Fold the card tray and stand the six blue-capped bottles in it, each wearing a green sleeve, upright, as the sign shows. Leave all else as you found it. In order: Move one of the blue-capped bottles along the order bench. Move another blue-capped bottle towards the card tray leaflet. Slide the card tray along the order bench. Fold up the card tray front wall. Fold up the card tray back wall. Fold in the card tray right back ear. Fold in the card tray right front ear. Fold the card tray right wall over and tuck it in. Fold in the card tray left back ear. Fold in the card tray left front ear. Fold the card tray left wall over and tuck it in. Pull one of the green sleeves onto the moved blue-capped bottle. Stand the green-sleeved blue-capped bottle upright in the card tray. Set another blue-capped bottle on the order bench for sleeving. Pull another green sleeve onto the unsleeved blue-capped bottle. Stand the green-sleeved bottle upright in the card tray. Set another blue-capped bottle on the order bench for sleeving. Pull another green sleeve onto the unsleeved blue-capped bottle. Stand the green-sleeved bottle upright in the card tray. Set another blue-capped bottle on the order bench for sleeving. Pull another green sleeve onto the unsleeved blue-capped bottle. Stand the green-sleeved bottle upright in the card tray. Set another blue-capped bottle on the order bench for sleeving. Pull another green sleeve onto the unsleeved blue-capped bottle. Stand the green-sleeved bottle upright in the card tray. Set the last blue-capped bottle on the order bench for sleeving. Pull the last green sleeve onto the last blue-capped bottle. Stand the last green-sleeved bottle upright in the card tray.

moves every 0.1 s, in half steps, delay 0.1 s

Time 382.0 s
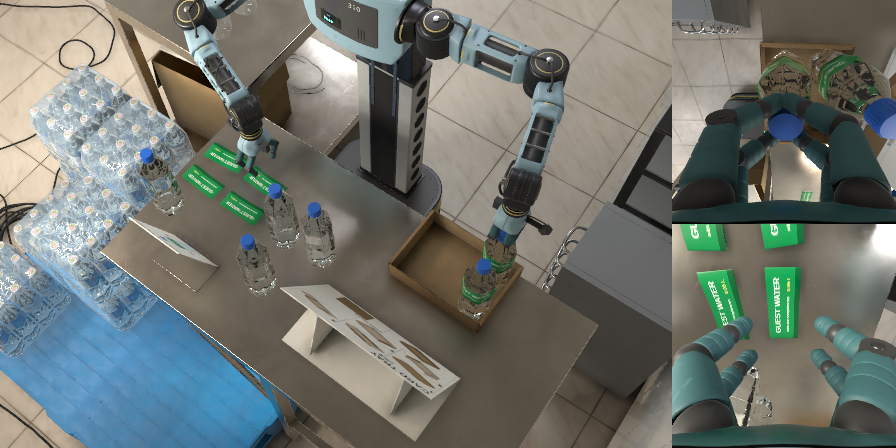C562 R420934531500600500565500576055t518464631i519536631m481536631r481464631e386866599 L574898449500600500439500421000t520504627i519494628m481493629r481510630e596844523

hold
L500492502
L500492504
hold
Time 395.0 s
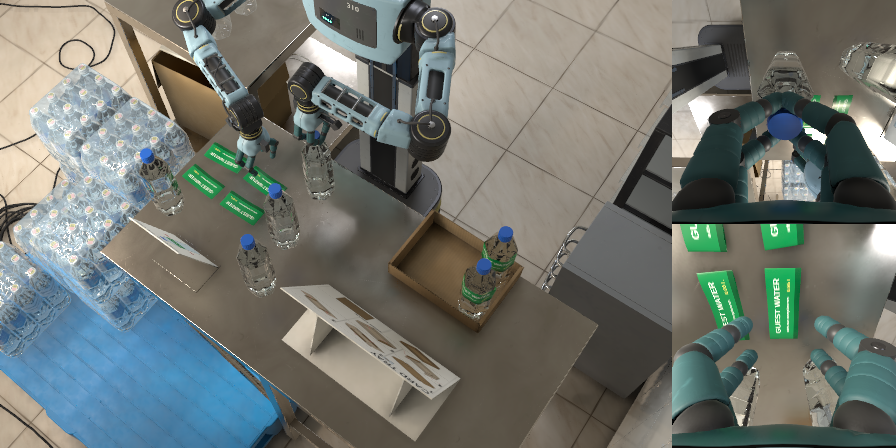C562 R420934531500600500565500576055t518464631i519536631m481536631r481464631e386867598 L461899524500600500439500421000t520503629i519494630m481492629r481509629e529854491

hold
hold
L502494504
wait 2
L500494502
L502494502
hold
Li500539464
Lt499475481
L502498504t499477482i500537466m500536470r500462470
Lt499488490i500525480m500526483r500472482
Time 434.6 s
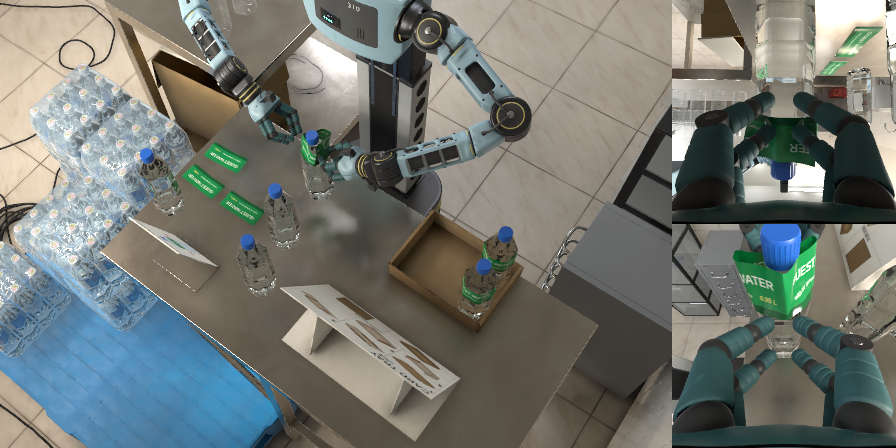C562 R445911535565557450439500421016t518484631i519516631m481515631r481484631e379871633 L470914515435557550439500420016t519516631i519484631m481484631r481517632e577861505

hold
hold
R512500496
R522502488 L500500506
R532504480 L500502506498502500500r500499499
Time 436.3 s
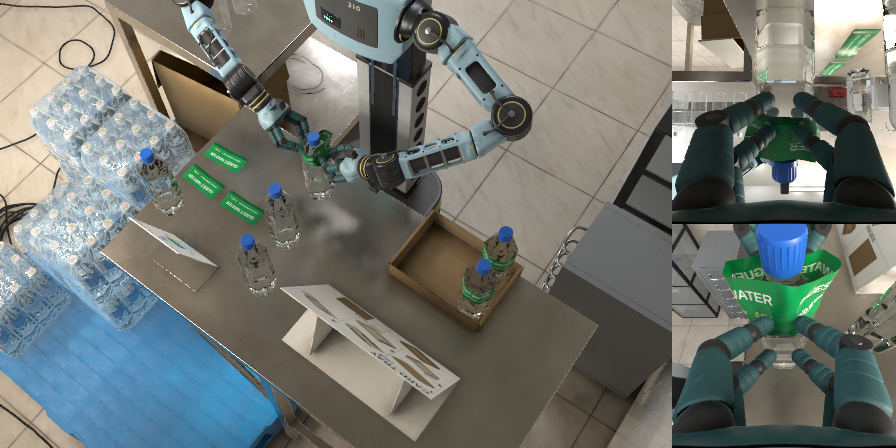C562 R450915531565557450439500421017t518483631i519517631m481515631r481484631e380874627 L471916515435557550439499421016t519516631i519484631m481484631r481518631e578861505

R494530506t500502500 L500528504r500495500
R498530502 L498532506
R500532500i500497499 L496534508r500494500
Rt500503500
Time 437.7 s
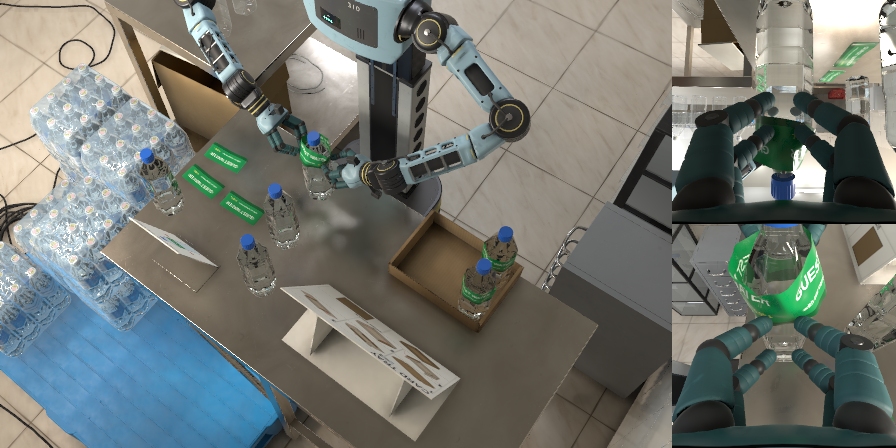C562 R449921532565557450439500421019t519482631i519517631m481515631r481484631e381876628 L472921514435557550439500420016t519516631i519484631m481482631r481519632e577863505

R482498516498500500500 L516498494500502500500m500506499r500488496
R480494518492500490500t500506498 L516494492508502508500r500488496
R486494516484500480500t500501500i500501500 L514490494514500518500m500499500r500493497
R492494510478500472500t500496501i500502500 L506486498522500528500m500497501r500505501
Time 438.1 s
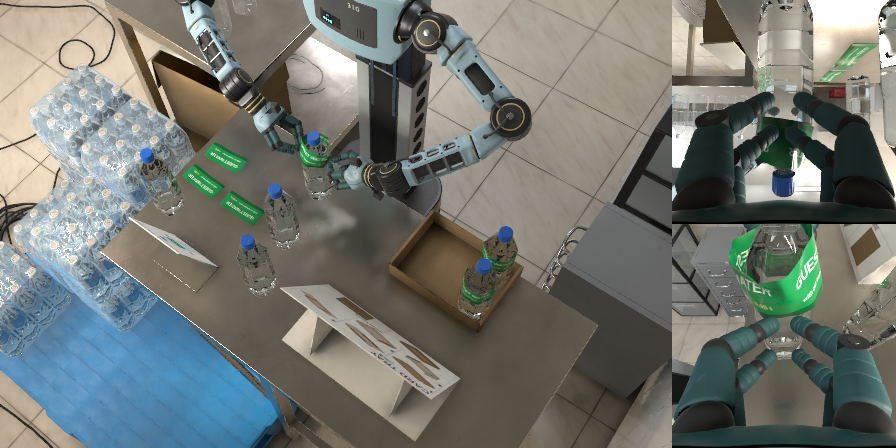C562 R447921534566555449439500421008t519489629i519513630m481515631r481484631e381876631 L474921513434555551439500421016t519516631i519484631m481487630r481508629e578862506

R494494506476502470500 L504486498524500530500r500508503
R496496502482502478500t500496501 L502490500518500524500r500508503
hold
L500496502
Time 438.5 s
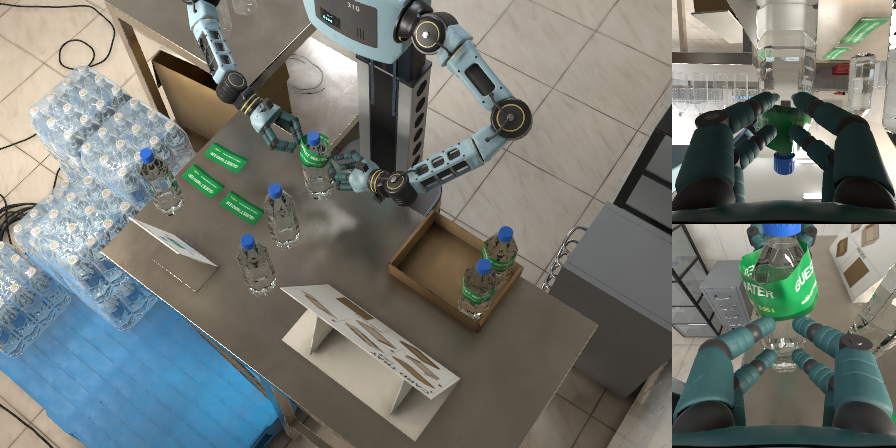C562 R446920534573539444439500421015t519484631i519515631m481515631r481484631e384881637 L474919513427539557439500421016t519516631i519484631m481485631r481514631e579864507

hold
Lr500501500
hold
L498500502
R510500492496500496500 L490506506502498504500
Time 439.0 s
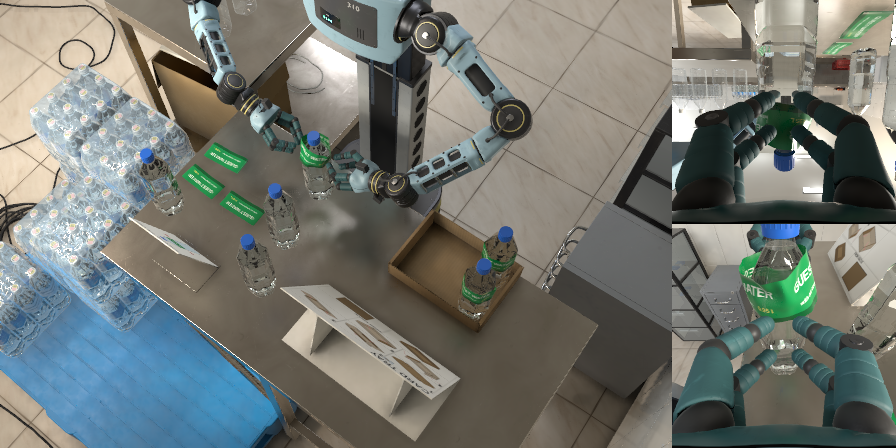C562 R446920534573538443439500421015t519484631i519515631m481515631r481484631e384881637 L474919513427538557439500421016t519516631i519484631m481485631r481516631e579864507

R518500484494500494500 L482510510506498508500
R522500482 L480510512
R520500484 L482504512
L488500510
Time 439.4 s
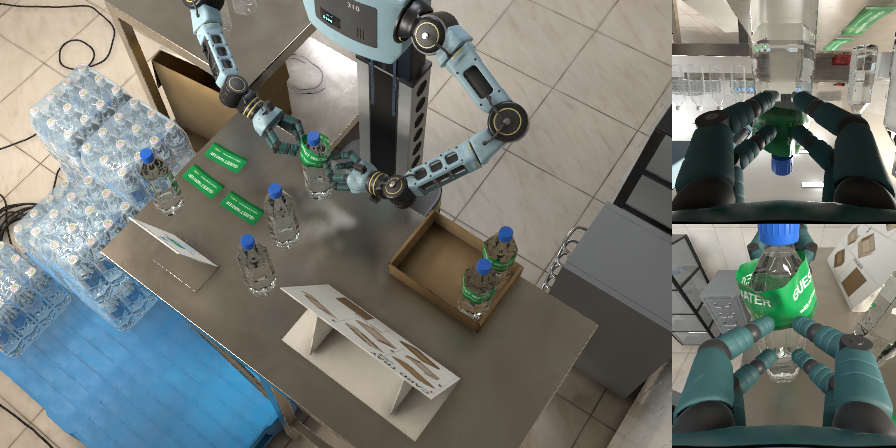C562 R449920532574534443439500421015t518484631i519515631m481515631r481484631e386884635 L472920514425534557439500421016t519516631i519484631m481485631r481516631e577867507

L494500508
R506506498 L494506508
R506514498 L494514506m500498501
R506522498 L494522506m500497501
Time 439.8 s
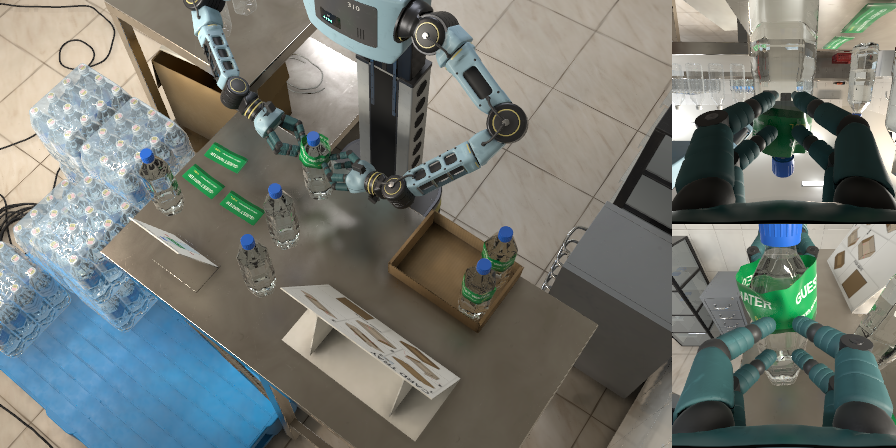C562 R449920532575534443439500421014t518485630i519515631m481515631r481484631e386884635 L471920514425533557439500421016t519516631i519484631m481486630r481516631e577867507

R504528498t500498502 L494528506e486510494
R504532498 L496530506m500496502
R506534498t500496502e506510492 L496532506
R506534498 L496532506m500495503
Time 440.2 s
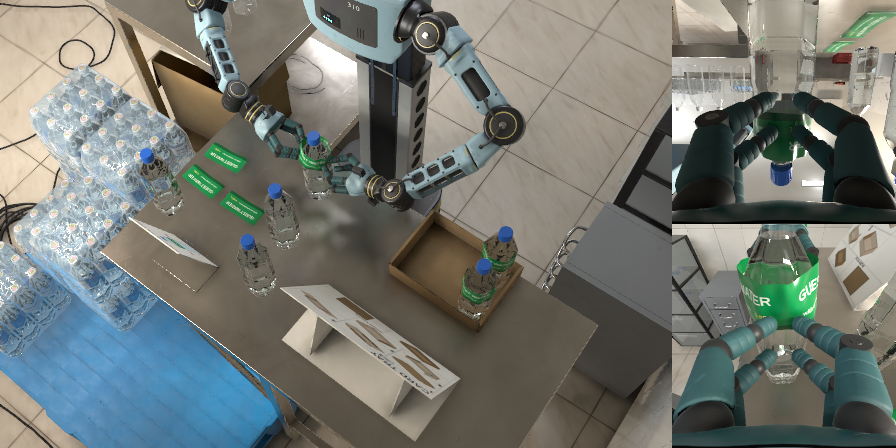C562 R449924532575533443439500421013t519487630i519515631m481515631r481484631e387886635 L471924514425533557439500421016t519516631i519484631m481486630r481516631e575869506

R506530500t500495502 L496530506m500494503
R506524500t500494502 L496522506
Lm500494503
Lm500493503
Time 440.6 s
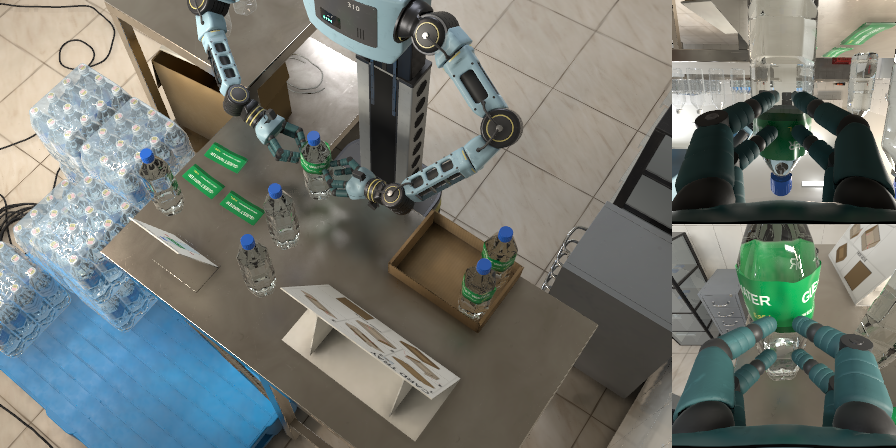C562 R449928531575533442439500421013t519486630i519515631m481515631r481484631e388888634 L471928514425533558439500421016t519516631i519484631m481486630r481516631e574871506

Rt500494503
Rt500494503 Lm500493503
Rt500493503
L496502508m500492504
R508508500 L496508508
R508514500t499493502 L498514508
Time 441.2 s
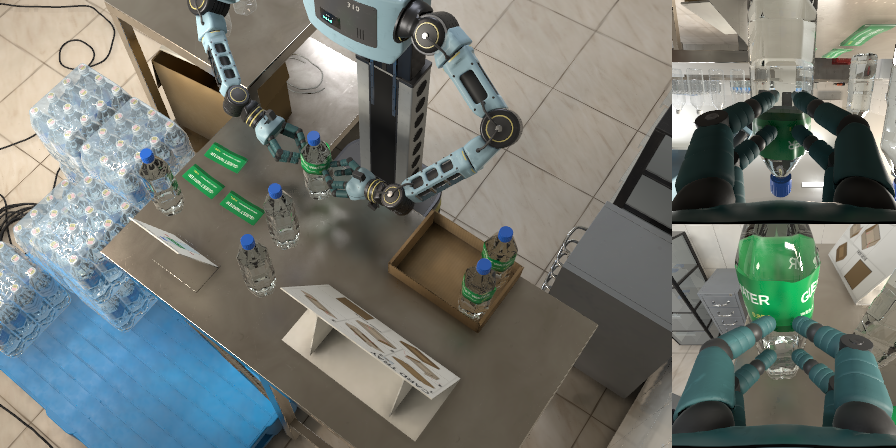C562 R448928532575533442439500421014t519485631i519515631m481515631r481484631e389888634 L471929514425533557439500421016t519516631i519484631m481485631r481516631e574871506

R508520500 L498518508m500492503
R506520502t499492502 L500518508m500492503
R498514510 L508512502
R486504518500502500500 L518504492
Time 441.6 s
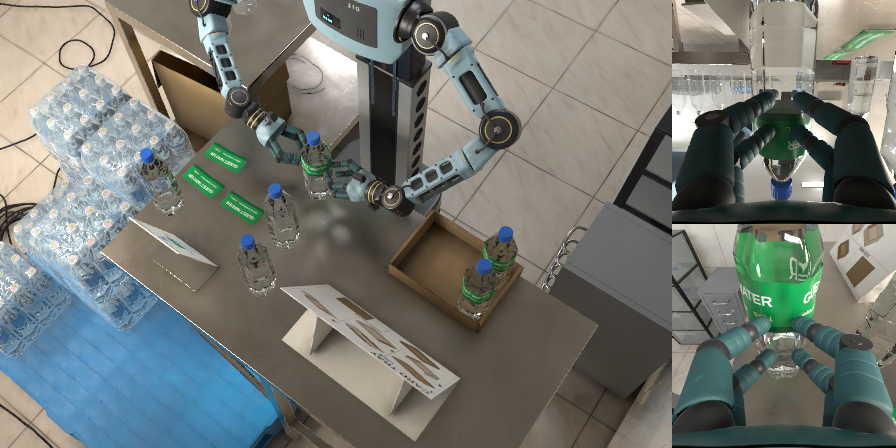C562 R449931532575534443439500421021t518479633i519515631m481515631r481484631e389889634 L471931514425533558439500421016t519516631i519484631m481481633r481516631e573872506

R472490528496500492500t500503499 L528490482504500506500m500501499
R466478530490500486500t501506498 L534478478510500514500m500505498
R474480524490500486500 L526478484510500514500m500506497
R484486514
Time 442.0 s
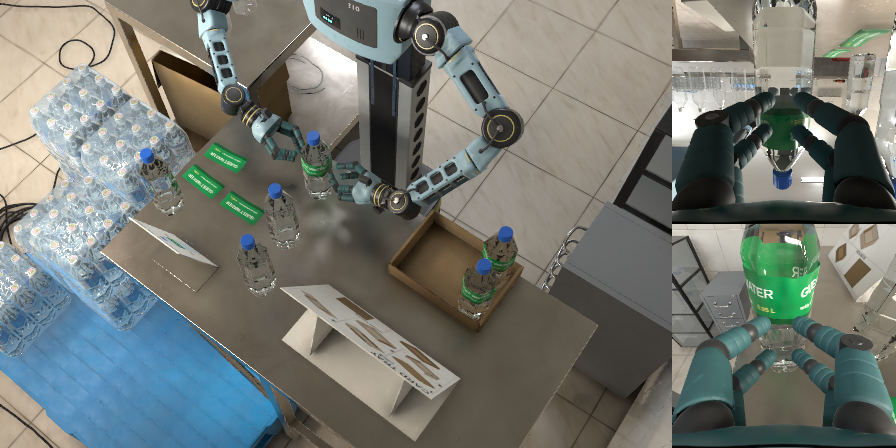C562 R445929535576528442439500421017t519482631i519515631m481516631r481484631e390889639 L476929511424528558439500421016t519516631i519484631m481482632r481516631e575871507

hold
Rt500501500
R500500502498500500500
L502500502
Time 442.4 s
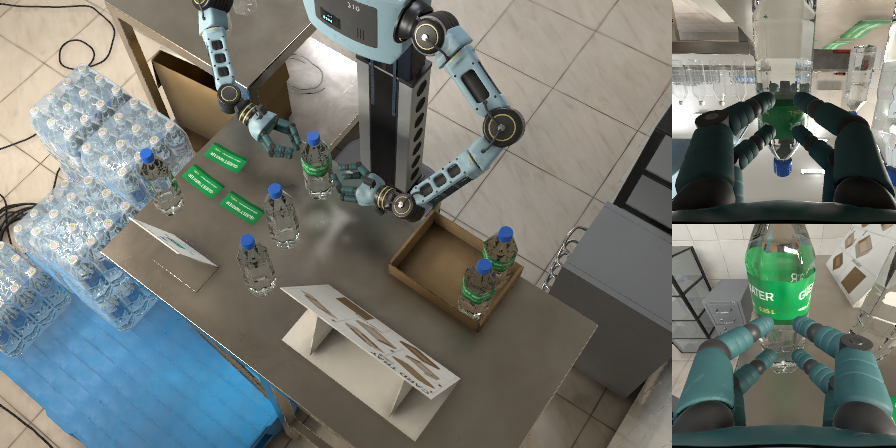C562 R444928536576526441439500421016t519484631i519515631m481516631r481484631e391890640 L476928511423526559439500421016t519516631i519484631m481484631r481516631e575871507

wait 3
L500498502
hold
L500498502
hold
hold
R484476516504500504500t500488500i500512501m500512500r500488500 L502458500496500496500t500512500i500488500m500488500r500512500
R464454530508500510500t500480500i500521501m500521500r500480500 L506414498492500490500t500514500i500486500m500486500r500514500
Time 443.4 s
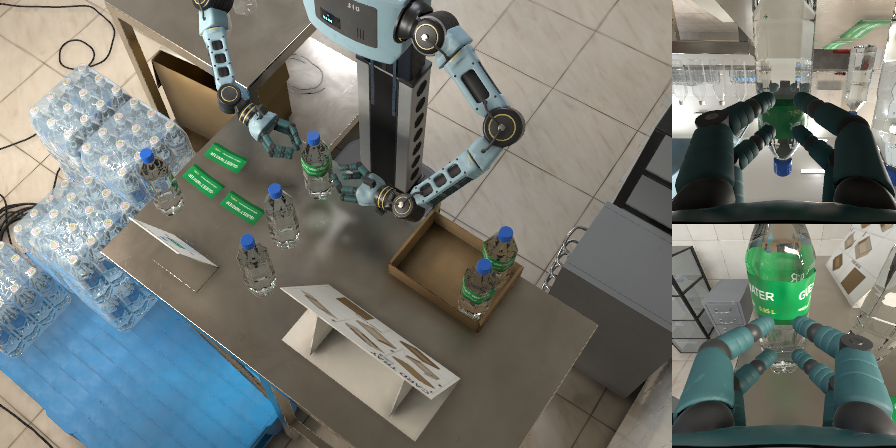C562 R444928536576526441439500421016t519483631i519516631m481516631r481484631e390889641 L477928511423526559439500421016t519516631i519484631m481484631r481516631e576871507

R450434542512500514500r500482500 L508378498488500486500
R444426548512500516500 L508364500488500484500
R442422550512500516500 L508360500488500484500
R444424548514498520500 L506362500486502482500
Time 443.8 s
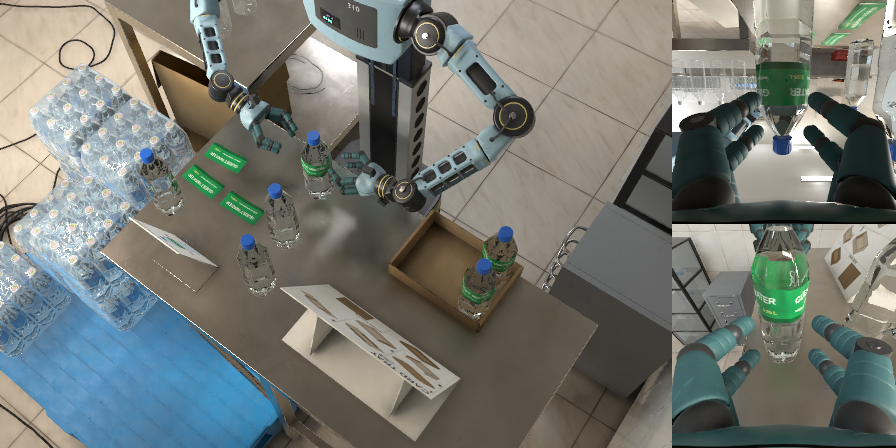C562 R438921541574533442438500421053t519465631i519534632m481534631r481466631e386881646 L478914510425534557440500420042t519529631i519471631m481471631r481529631e581861508

R452440540524490538500 L502384502480502474500
R464460534536480562500 L494406508470502462500
R472476526544474580500 L482424520460502448500
R472484522548472590500e470464420 L468432528450502436500
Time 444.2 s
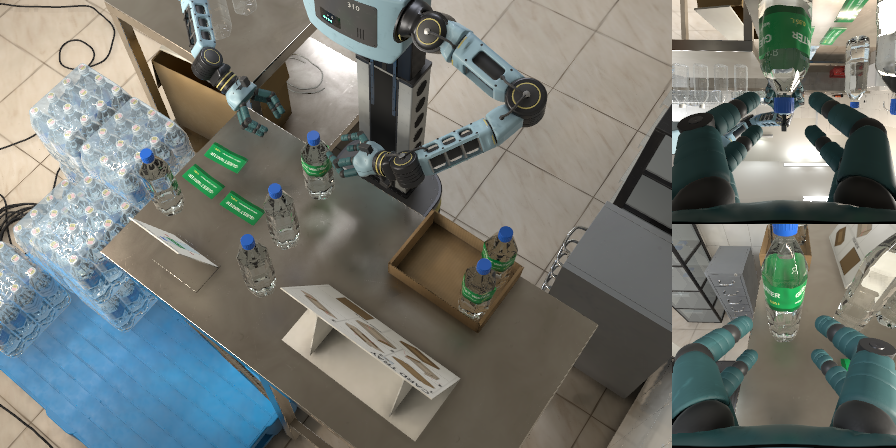C562 R429911548567556453444498417056t519464631i519536632m481536631r481464631e380867648 L478894510432552552439500421043t519530631i519470631m481470631r481530631e584852509

R472488520550474596500e474472394 L452438536442500428500e384522420
R470488520550474598500 L440444542436498424500e328516402
R470488518550472600500 L432454546434496422500
R472488520546466596500 L430466550434496424500
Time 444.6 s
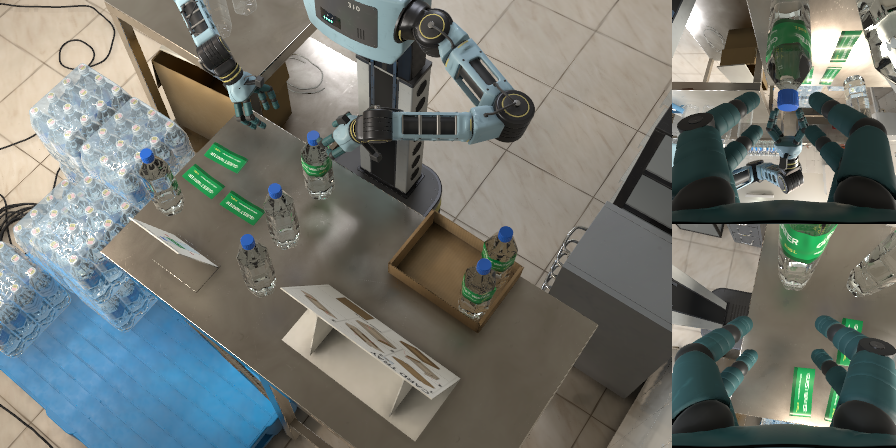C562 R425910552536591480459496409056t519464631i519536632m481536631r481464631e377863632 L471885516460585534437502422043t519530631i519470631m481470631r481530631e563855496

R478490518528440574500 L436478548438498432500
R486496520512408546500e504478440 L446490544448498442500e300432486
R492502520504380522500 L466498534462500460500e368440502
R494504520502368508500
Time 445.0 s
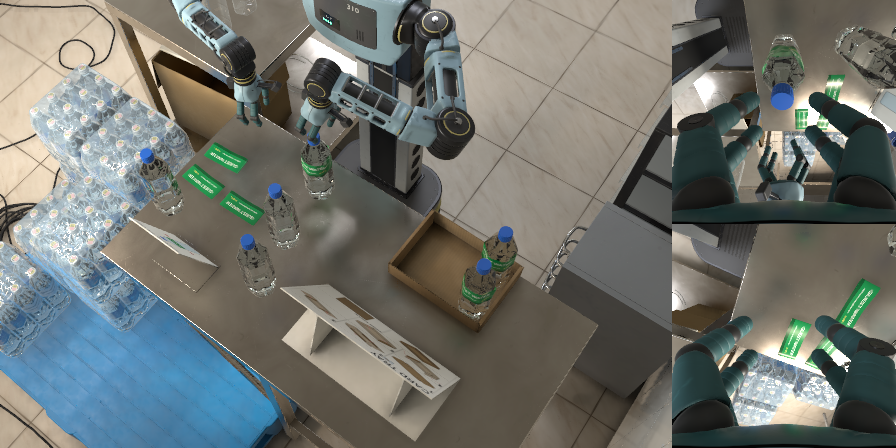C562 R421909554504600498484499401056t519464631i519536632m481536631r481464631e377861620 L463882521490599509439501421043t519530631i519470631m481470631r481530631e537850491

R494506518500364504500 L496500510
R496508516500362502500
R496508514500360502500
R492510514500362500500
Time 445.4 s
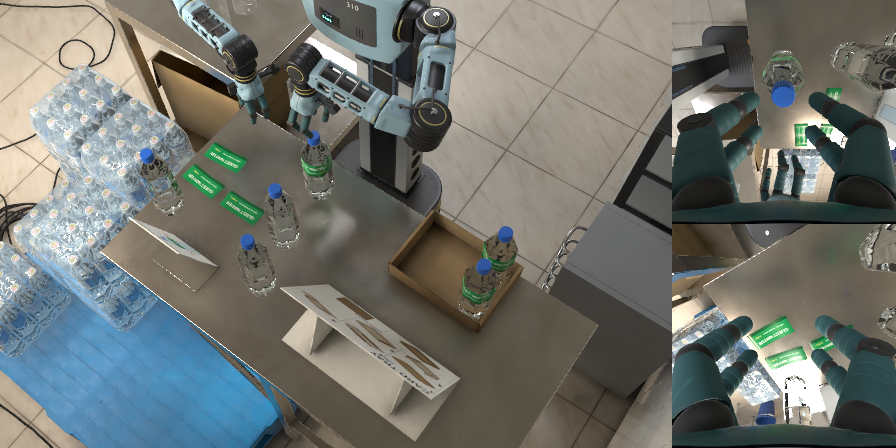C562 R419911558500600500560499420056t519464631i519536632m481536631r481464631e376859622 L460883523500600499439499421043t519530631i519470631m481470631r481530631e528844491

R476522510500372500500
R456536502500382500500
R440548494500390502500
R434554488500394502500
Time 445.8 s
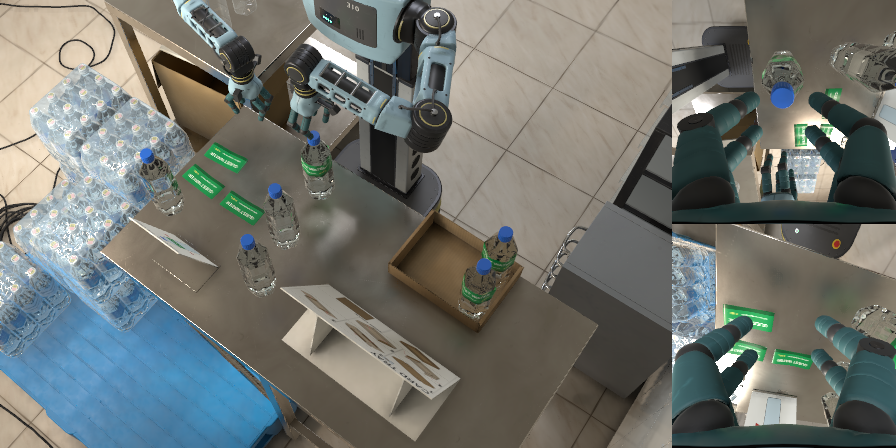C562 R416913559501600500595499469056t519464631i519536632m481536631r481464631e376859624 L460883523500600500439499421043t519530631i519470631m481470631r481530631e528844491

R430556486500396502500e500502510
R430558488500398502500e500500506
R430556488500398500500
R430556488498398500500
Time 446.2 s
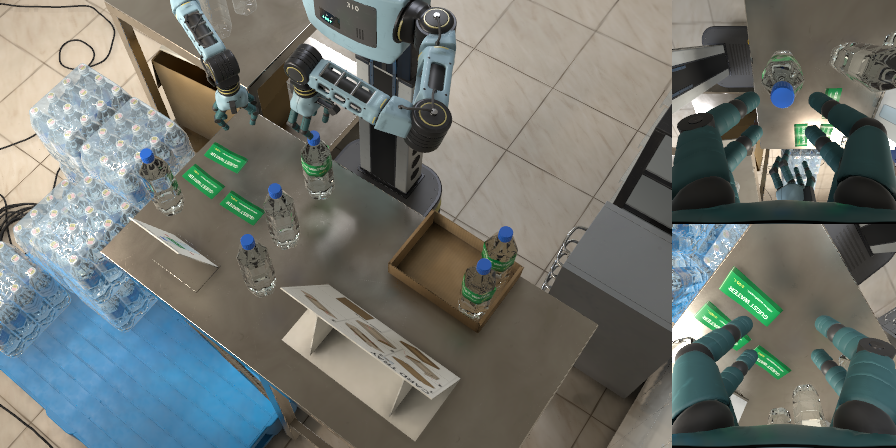C562 R406922557501600501597499525056t519464631i519536632m481536631r481464631e376860627 L460883523500600500439499421043t519530631i519470631m481470631r481530631e528844491

R430556488498398500500
R434554488498402502500
R450540492498428502500
R472522494498456502500
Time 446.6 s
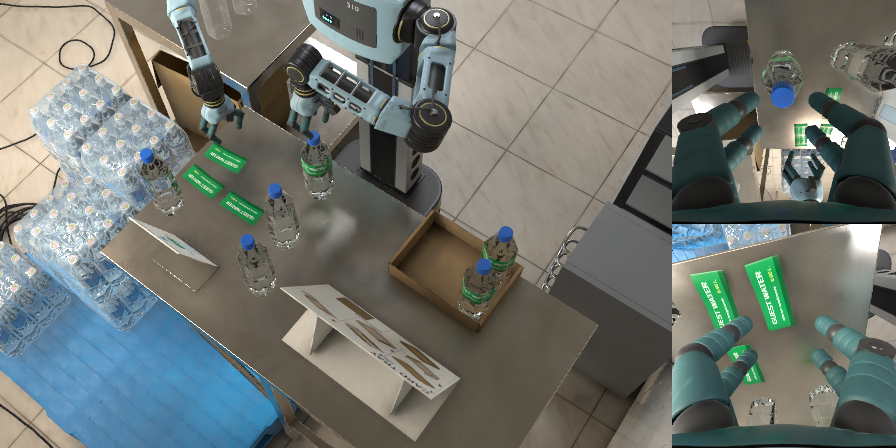C562 R395931555501600501570498571056t519464631i519536632m481536631r481464631e376861627 L460883523500600500439499421043t519530631i519470631m481470631r481530631e528844491

R490508498
hold
hold
hold
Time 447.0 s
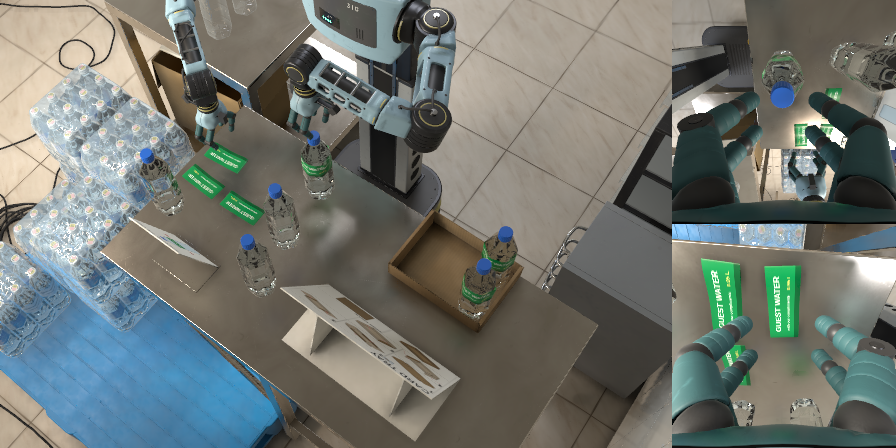C562 R391934554500600500555499583056t519464631i519536632m481536631r481464631e376862627 L460883523500600500439499421043t519530631i519470631m481470631r481530631e528844491

hold
hold
hold
R504498500 L504500500
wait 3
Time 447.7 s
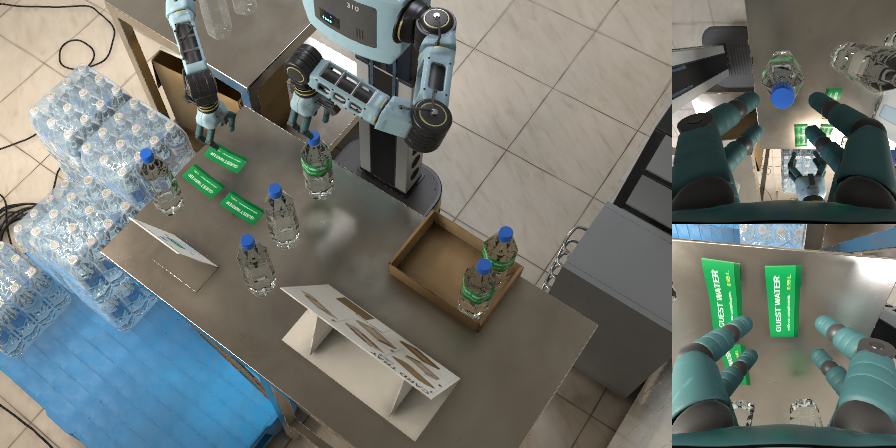C562 R391934554500600500555500583056t519464631i519536632m481536631r481464631e376862627 L460883523500600500439499421043t519530631i519470631m481470631r481530631e528844491

hold
L502534504t500497499i500504499m500504499r500495499
L502564506t500486497i500520495m500520495r500479495
L502578504t500496499i500505499m500505499r500494499
L502568504t500486496i500520494m500521494r500480493
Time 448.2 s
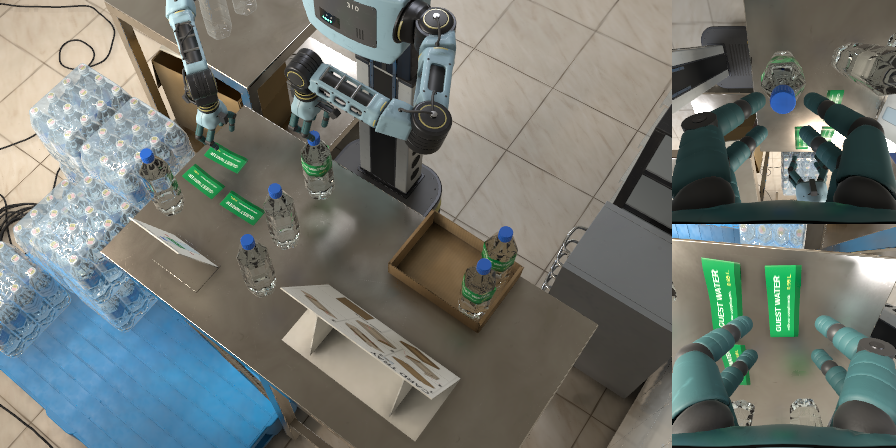C562 R391934554500600500555500583056t519464631i519536632m481536631r481464631e376862627 L460888523500600500439500421026t519522630i519480629m481480629r481520629e528846491

L502556502t500504501i500494502m500494502r500507502
L504548502t500505502
L502534502
hold
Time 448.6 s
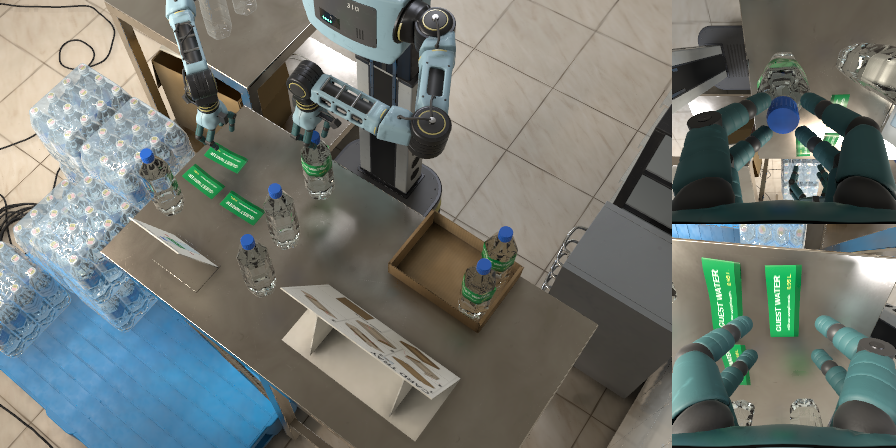C562 R391934554500600500555500583056t519464631i519536632m481536631r481464631e376862627 L460897523500600500439500421029t519524631i519479630m481479630r481521630e529851491

hold
Lt500495500i500504500m500504500r500496500
hold
Lt500495500r500495500
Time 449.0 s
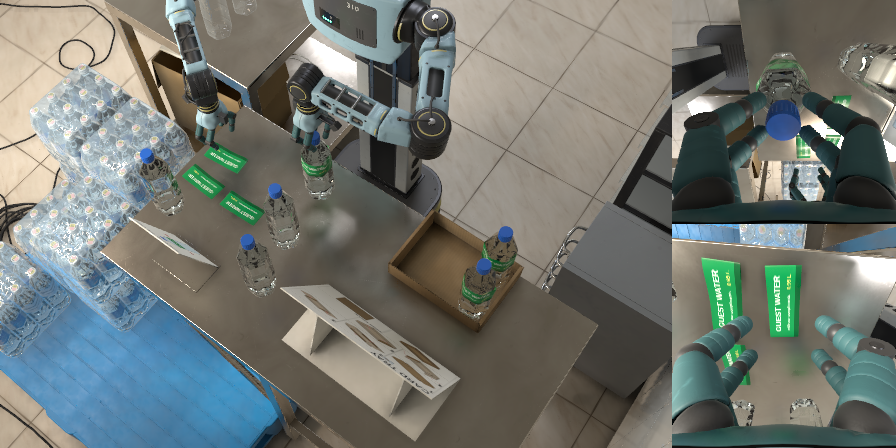C562 R391934554500600500555500583056t519464631i519536632m481536631r481464631e376862627 L460899523500600500439500421029t519523631i519478631m481477631r481523631e529852491

Lt500495500i500504500m500504500r500495500
Lt500495500i500504500r500496500
Lt500495500m500504500r500496500
Lt500495500i500504500m500504500r500496500
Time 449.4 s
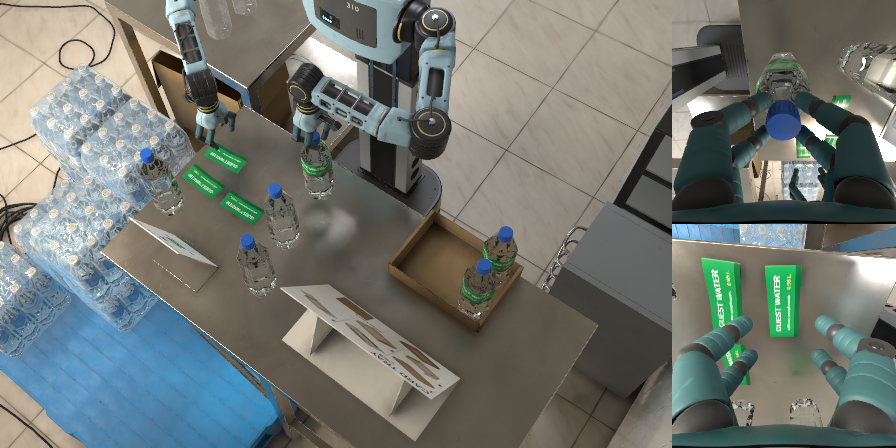C562 R391934554500600500555500583056t519464631i519536632m481536631r481464631e376862627 L460899523500600500439499421017t519516631i519483631m481482630r481517631e529852491

Lt500495500i500504500r500496500
Lt500495500m500504500r500496500
Lt500495500i500504500r500495500
Lt500495500m500499500r500501500
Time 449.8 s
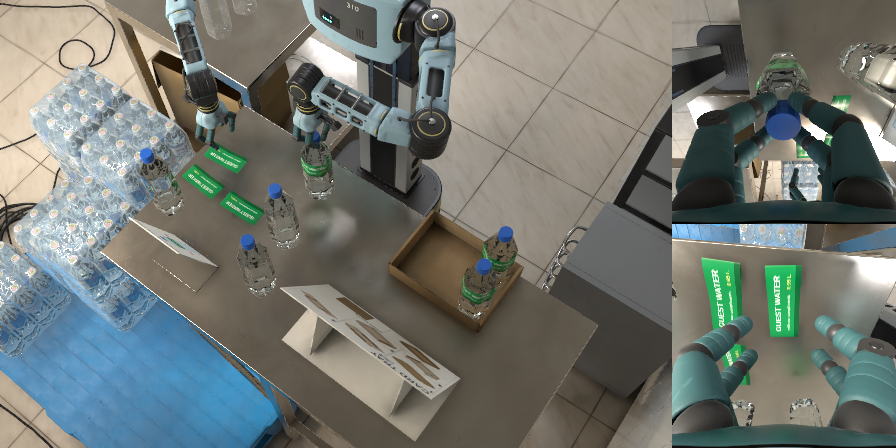C562 R391934554500600500555500583056t519464631i519536632m481536631r481464631e376862627 L460899523500600500439499421008t519511631i519486631m481485631r481514631e529852491

Lt500500499i500504501r500501500
Lt500494497i500508497m500509497r500490496
Lt500485492i500522489m500525489r500474488
Lt500477487i500531479m500534480r500465478
Lt499481489i500528481r500468479
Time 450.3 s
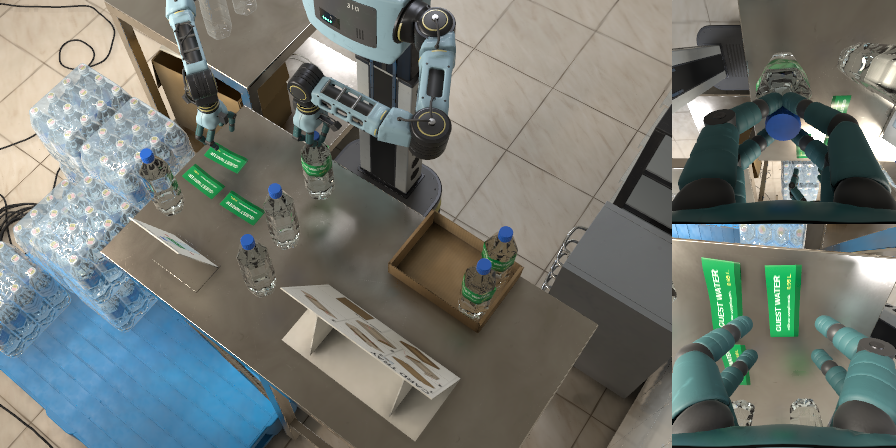C562 R391934554500600500555500583056t519464631i519536632m481536631r481464631e376862627 L460899523500600500439499421000t519504629i519492629m481488630r481510630e529852491

hold
Li500527482
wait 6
L504496500
hold
hold
hold
L504478502
L504460502
L504442502t499482489i500529480m500531480r500468478
